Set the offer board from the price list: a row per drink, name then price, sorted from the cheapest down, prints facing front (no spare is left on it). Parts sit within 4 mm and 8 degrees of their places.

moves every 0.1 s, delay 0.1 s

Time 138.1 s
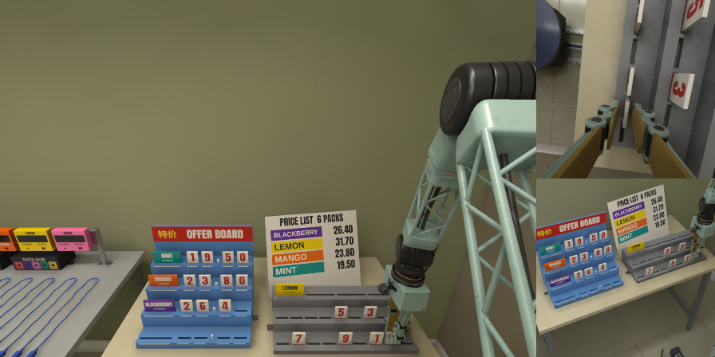C520 R607699401500600500501500600024e591507356

hold
R500500500500500500476
hold
hold
hold
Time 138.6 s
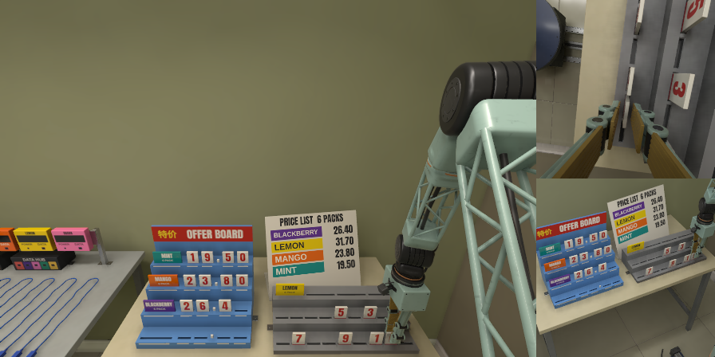C520 R607699401500600500501500600010e591507355

hold
hold
hold
hold
R500492500
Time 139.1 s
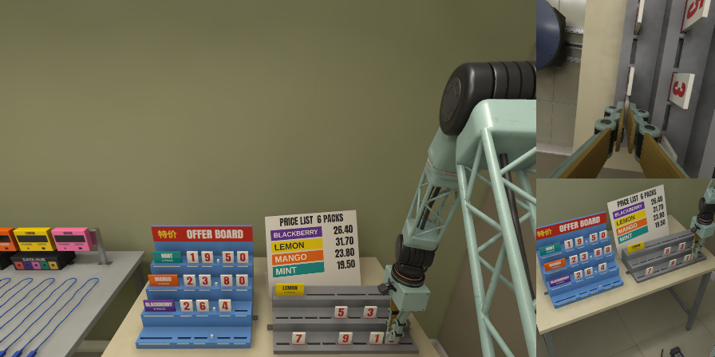C520 R607699401500600500501500600004e591507356

R500482500
R499468500
R498458500
R493451501
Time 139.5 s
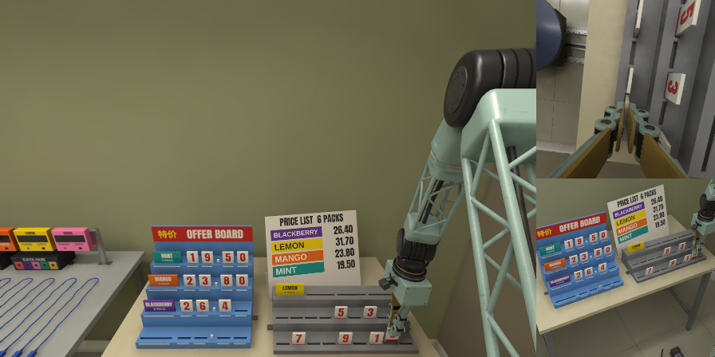C520 R606689401500600501501499600004e588498347

R485451503
R472459505
R460471506
R451485507
